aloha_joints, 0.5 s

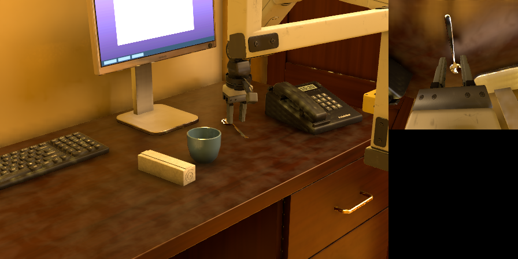R joints 15 79 55 -1 41 5, 690 -154 788, 8 -3 -100, 33 94 0, 26. Camera -350 1005 1352, 67 -65 -36, -70 -72 -1
[0.258, 1.375, 0.963, -0.011, 0.717, 0.090, 0.38]

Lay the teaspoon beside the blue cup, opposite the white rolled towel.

[0.261, 1.487, 0.798, -0.011, 0.769, 0.096, 0.38]
